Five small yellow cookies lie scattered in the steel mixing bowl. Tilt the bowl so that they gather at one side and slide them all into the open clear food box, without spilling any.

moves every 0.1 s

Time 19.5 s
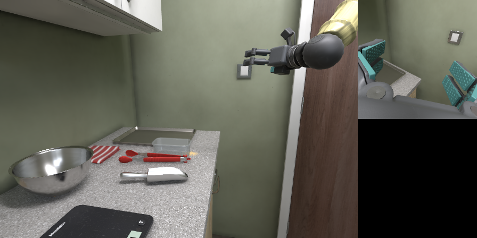C514 R570496438465508594592522532112e677422429

hold
R499500500
R497501500500500499500
R494503500499499497500
R489506501498499495500e493503504
R484508502498498493500e489505507
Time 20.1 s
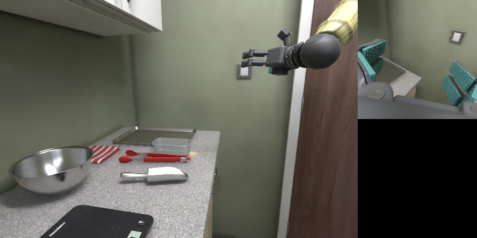C514 R568497438465510593593518533112e675422430

R480510502497498491500e486506508
R476512501497497489500e483507508
R472514500496496488500e481508509
R468516500495495487500e479509511
R464519499495493485500e476512512
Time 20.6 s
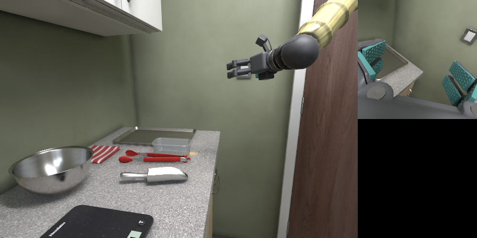C514 R554504438463523590593500538112e665426434

R461522498494492484500e474514513
R458524496493491484500e472516513
R455524493493489484500e471518513
R452526490493487483500e469521514
R450527487492485483500e467523514
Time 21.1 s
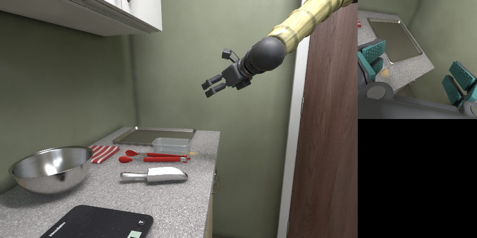C514 R530517434459545579580477555112e647435440

R448528484492483484500e466525513
R446528480492482485500e466528513
R446528477491481486500e465531512
R445527474491479488500e466532511
R444525472491478490500e465534510
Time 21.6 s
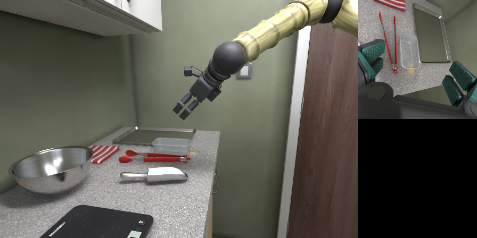C514 R502533422452568556549467581112e627450445

R445524470492477492500e466536509
R446522468492476494500e467537507
R447519466492476496500e468538506
R449516466492477498500e469538504
R450513466492478501500e471538502
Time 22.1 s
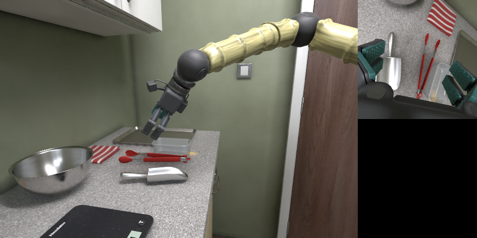C514 R474544403445580523506476597112e608470446

R452510467492479503500e473539501
R455508469493480504500e474538499
R457506471494481506500e476537498
R460503474495483508500
R463502476495485508500
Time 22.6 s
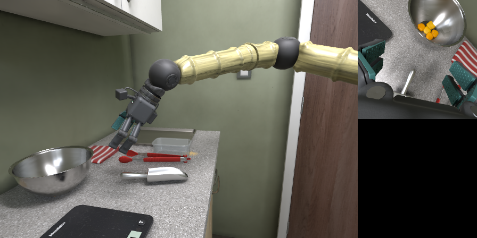C514 R450548385437577492472488595112e593489444

R466500479495487509500
R469500482496489509500
R472499485497490509500
R475498487497492508500
R479498490497493508500e488520494
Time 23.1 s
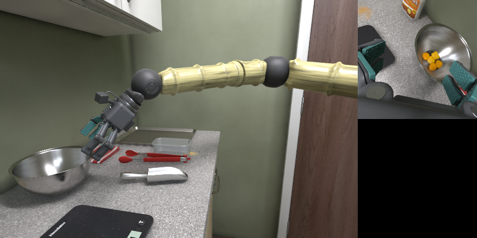C514 R435548376431567474456490589112e584505440

R482499492498495507500e492515495
R486498494498496506500e493514496
R489498495499497505500e496510497
R492500497499498504500
R495500499
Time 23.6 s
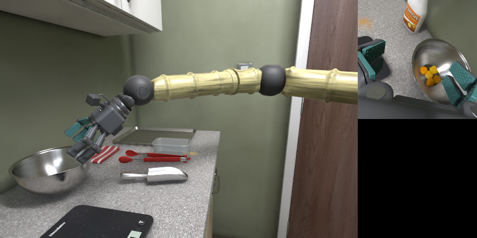C514 R427547371427558465449488585112e580512437

hold
R500499499
hold
hold
R496508499500500500490
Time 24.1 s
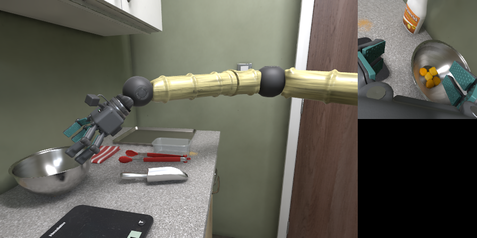C514 R426547371426557464449488585112e580512437

R491516498500500500472
R485524496
R482529495500500500471
R482529494
R482525494501500501481
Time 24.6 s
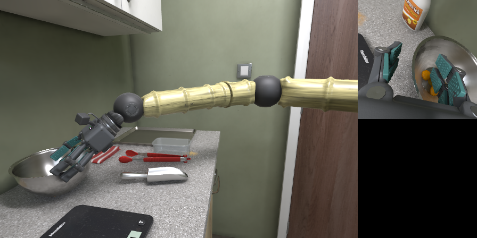C514 R418560369427558464449488585068e574521430

R483521494
R485519494500500500492
R488514495
R492509497
R497503498
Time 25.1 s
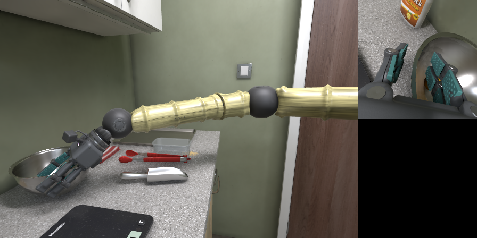C514 R411569366427557464449488585048e568529423

hold
hold
R500500500500500500460
R500500500500500500460
R500500500500500500460
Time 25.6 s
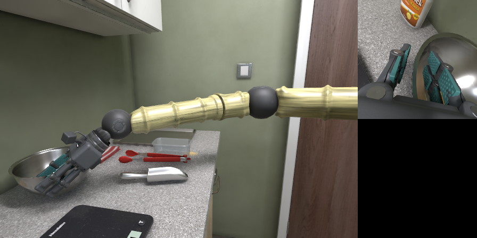C514 R411569365426557464449488585025e568529422

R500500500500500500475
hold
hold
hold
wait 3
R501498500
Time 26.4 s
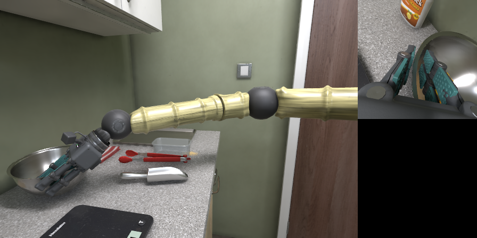C514 R411569365427557464449489585020e568529422

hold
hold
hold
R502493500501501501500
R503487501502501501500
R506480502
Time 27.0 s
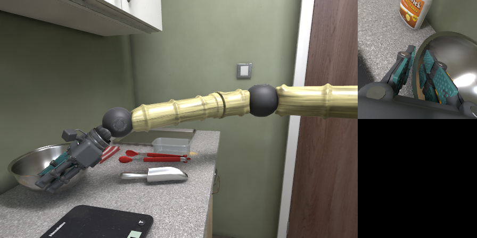C514 R412567366426557465450488586020e568526423

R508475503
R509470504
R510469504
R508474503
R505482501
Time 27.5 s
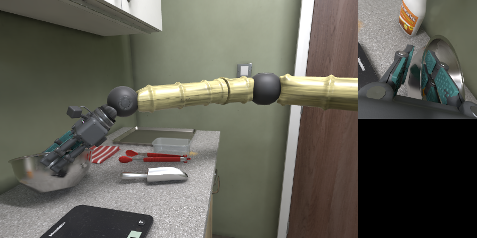C514 R416552368426557465450487585025e572517428

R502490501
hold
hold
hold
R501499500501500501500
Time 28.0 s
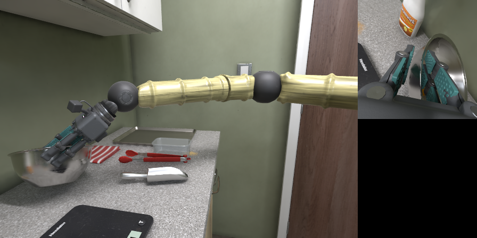C514 R417550368426558465450487585022e572516428

R501499500
R500503500
R498507499
R496511498
R495514497
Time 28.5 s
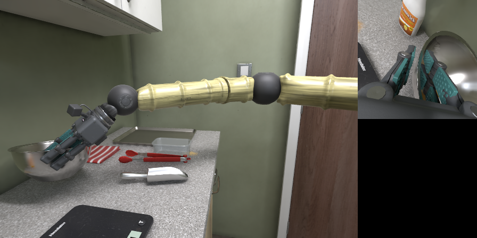C514 R416553368426557465450487585019e572518428

R494517497
R494517498
R495516497
R495514498
R496513498
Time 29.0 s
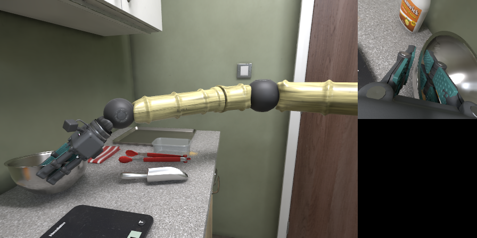C514 R413562366426557465450487585019e569524424

R496511498
R497507498
R498505499499500500520
R499503500
hold
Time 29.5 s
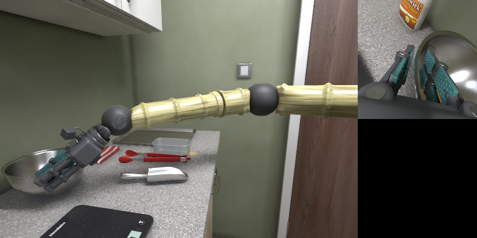C514 R411566365426557465450487585023e568526423

hold
hold
R500503500
R500506500
R500507500
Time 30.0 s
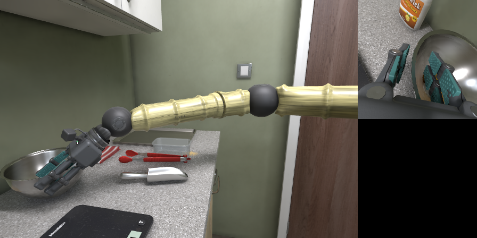C514 R411567365426557465450487585040e568527423

R501506500
hold
R500501500
hold
R500500499500500500460
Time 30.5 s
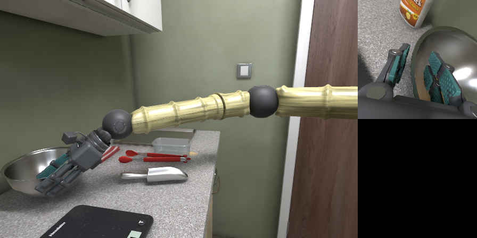C514 R411569365426557465450487585040e568528423

hold
hold
hold
R501498501
R502493501
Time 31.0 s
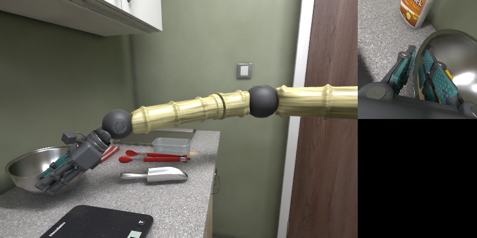C514 R411569365426557465449487585018e568528423

R504485502
R507477503
R509471503
R510468503
R509471504
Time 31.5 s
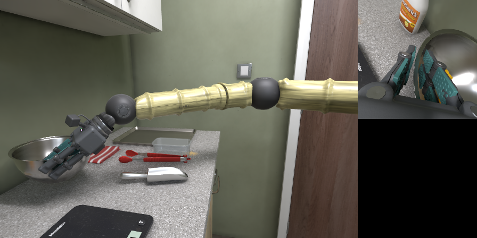C514 R415557367426557465450488586018e571520427

R507477502
R504486502
R502494501
R500498500
hold
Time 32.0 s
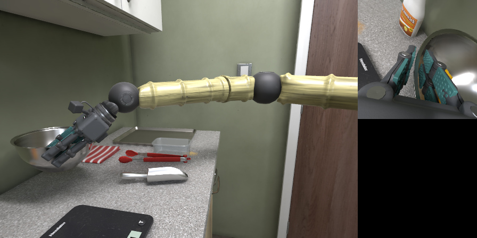C514 R417550368426557465450488585018e573517429

hold
hold
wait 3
R501497500500503500500
R501493500498506500500
R502488499496509499500
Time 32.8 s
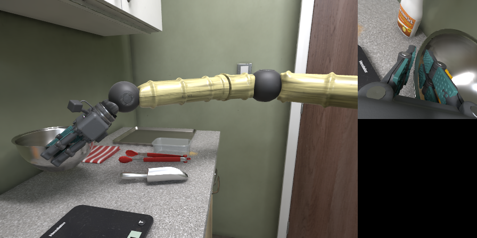C514 R417549368425557467453490588018e573514429

R503487500495512498500e502469498
R504485501494514498500
R505485502493515498500
R506486504493516498500
R506487506494516498500
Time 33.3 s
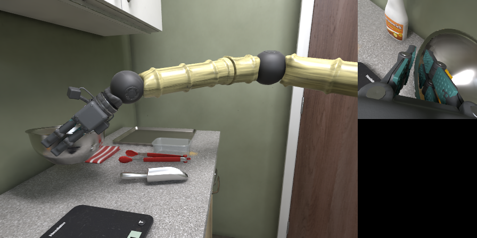C514 R419542369421558480479504598018e575498428

R507487506494515497500
R508488507493515497500
R509488509493515498500
R510489510493515498500
R510490512493516498500
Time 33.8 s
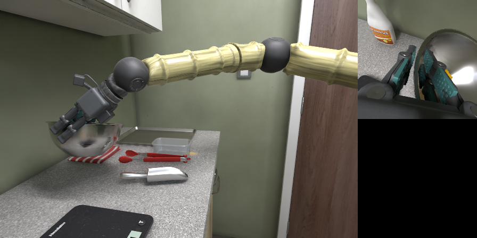C514 R423536374421561496508518598018e577489428

R511491512493516497500
R511491514493515497500
R512491515493515497500
R512493516493515497500
R513494516493515497500
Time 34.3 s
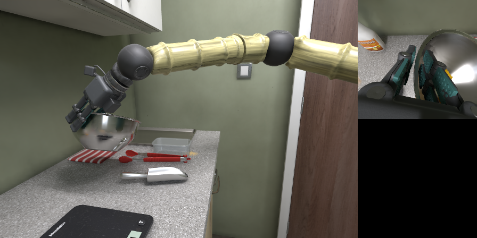C514 R429532382425566509538531587018e580484429

R513494516494515497500
R513494517494515497500
R513495519493516497500
R514497520493516497500
R514498519493515497500
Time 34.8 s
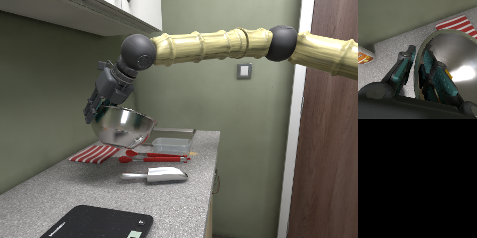C514 R435530391433572520561538569018e583480430

R514498519493515497500
R513498520493515497500
R513498520493515497500
R513499520493515497500
R511500518494514497500
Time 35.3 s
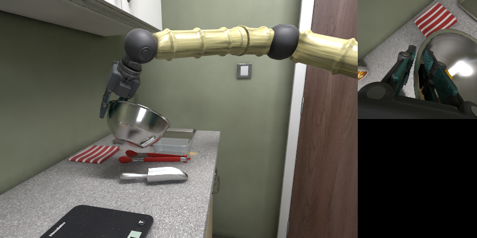C514 R442529404446579527581542540018e585479432

R508500513495510497500
R506500508497507498500
R503500504
R501499501500501499500
hold
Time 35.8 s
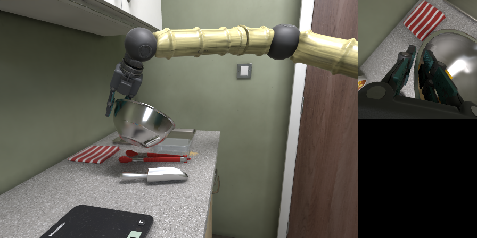C514 R445530408451582529586542528018e586479432

hold
R505499506497500501500
R510498513493500503500
R515497522489499505500
R518498527487499506500
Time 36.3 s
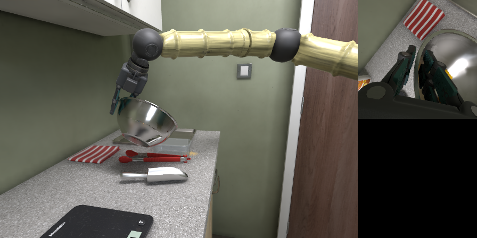C514 R448529414448582521585548524018e592482440

R518498529485499507500
R518499528484499508500
R517499526484499508500
R515498524485500508500
R513495521486500508500
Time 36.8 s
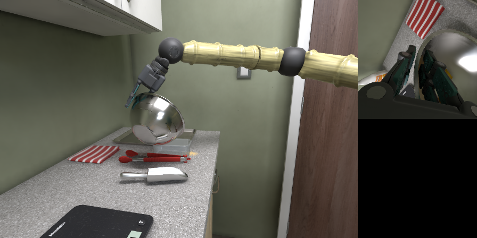C514 R456529429436577497577564508018e609496457

R512493518487500508500
R512492518488500507500
R511492518488499507500
R510493516489499507500
R510495516489500506500
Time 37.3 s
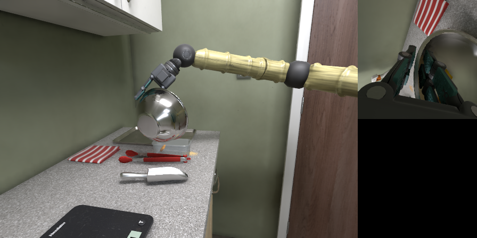C514 R462525439427565480568573492018e621509465

R510495515490500505500
R509495515490500506500
R509497515490500506500
R509498516490500506500
R509499515490500506500
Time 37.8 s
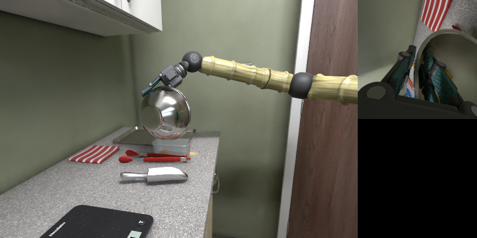C514 R466523447421554469561577479018e628521469

R509500514490500505500
R508501514489500504500
R507502514489499503500
R505505514489498501500
R502507513488498498500
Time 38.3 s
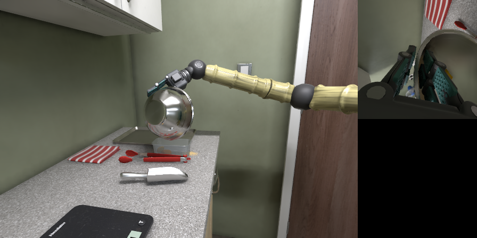C514 R470525456419541458556574463018e632533470

R500508511487497496500
R498510509487496494500
R497511509487496493500
R497511508487495492500
R496512506487494491500
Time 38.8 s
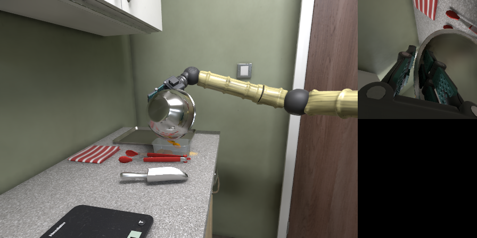C514 R469530462428538442568556453018e623538466

R496512505488494491500
R496513503488494490500
R496513502488494490500
R496512500489493491500
R496511499490493492500
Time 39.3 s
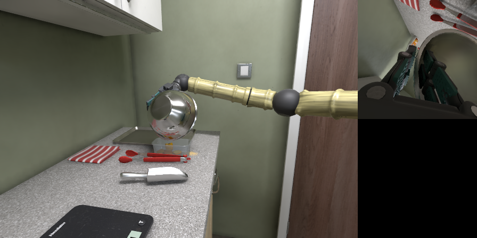C514 R467538464444536426582532453018e608536458

R497508499492495493500
R498505499495497495500
R500501499498499497500
R500500499
hold
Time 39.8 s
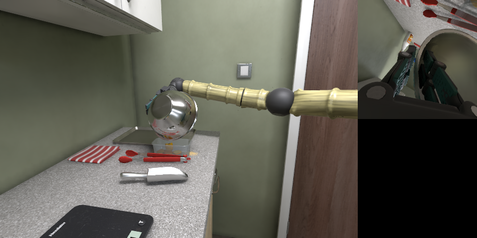C514 R466540464450534420587522456018e600535454

hold
R499492497502498502500
R497484492506495505500
R493476484511492509500
R489471477514490511500
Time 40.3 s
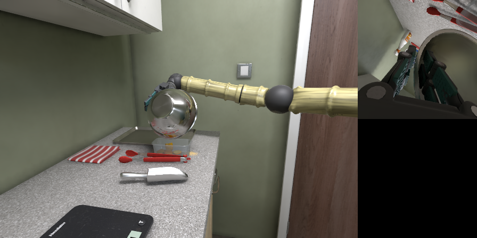C514 R465535460453537420587534464018e598531453

R485471472516489512500
R482473468517488513500
R479478464517488514500
R477481461517488514500
R476485459517488513500
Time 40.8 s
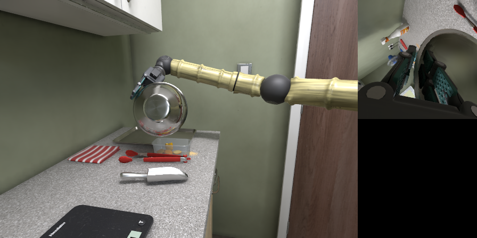C514 R455522442458550424577564499018e590520447

R475488457517489513500
R473492454517489513500
R473495454517488513500
R473497454517488513500
R474501455517489514500e484498485
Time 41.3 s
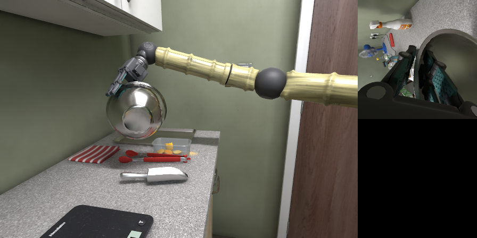C514 R442518417458562433553576537018e581514437

R475504456518489514500e485500485
R475507456518488514500
R476510457518488513500
R477513459517489513500
R479515463517489514500
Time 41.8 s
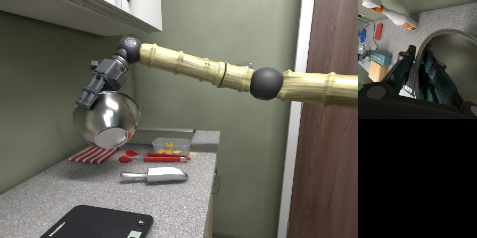C514 R429523392453569445518569570018e573514428

R481518466518488514500
R483521468518488514500
R484523471518489513500
R487526476518489514500
R489527479518488514500
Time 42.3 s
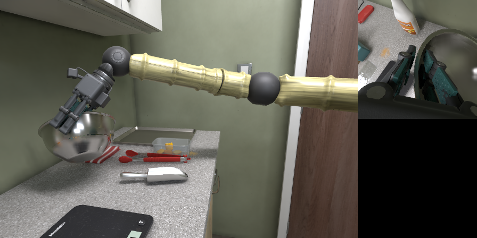C514 R421535375444570456483542589018e568518423

R490529483518488514500
R491532486518489514500
R493534491518489514500
R495534495517489514500
R497534498516490512500
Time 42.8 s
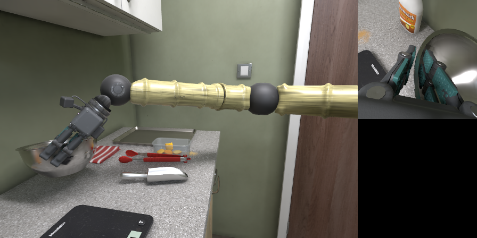C514 R416552367433565464456504590018e569527424

R497532499514492510500
R496526499508495506500
R495521498
R496517499
R497513498
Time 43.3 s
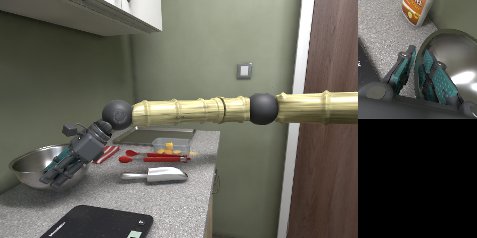C514 R414566366430562466449489585018e569535423

R498509499
R499507500
hold
R500502500500500500500
hold
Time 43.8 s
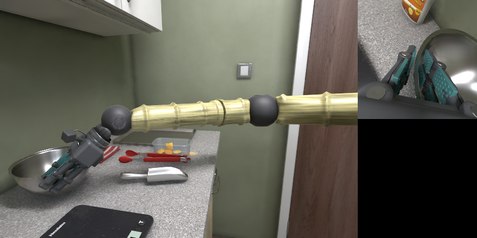C514 R413569366429562467449487585018e568536422

hold
R500499500
hold
R500500500500500500500
hold
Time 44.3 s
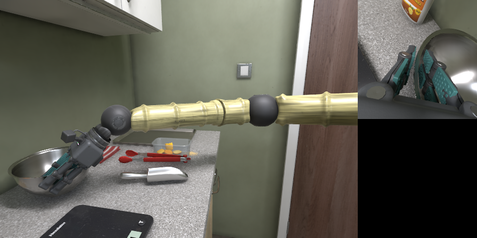C514 R413569366429563467449487585018e568536422

R500499500499500499500
hold
hold
hold
R501500500500500500540
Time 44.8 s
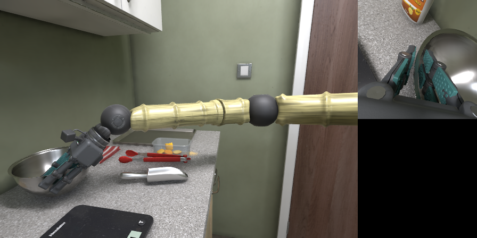C514 R413569366430563467449488585018e568536422

R500500500500500501540
R500500500500500501540
hold
hold
R504496501
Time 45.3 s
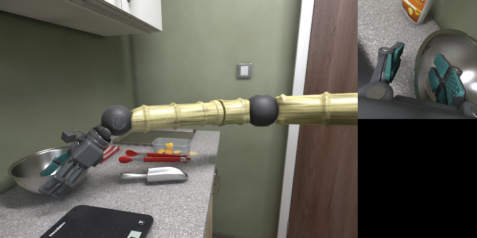C514 R413569366429562467449487585060e568536422

R509490504500500500505
R516481508
R523472509500500500515
R526465510
R527463510500500500518
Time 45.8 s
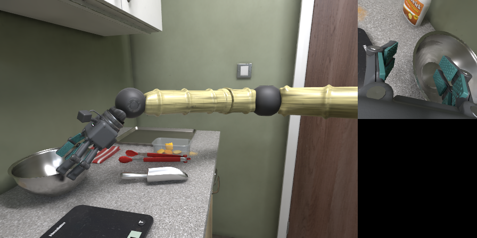C514 R424555371429562467449487585083e575529432

R527463511
R527462511500499500509
R524466509
R518474506
R510485503
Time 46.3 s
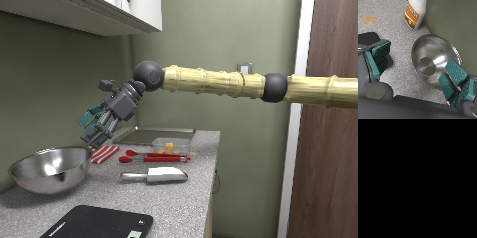C514 R435539376429562467449487585100e586519443

R503494501
hold
hold
hold
hold
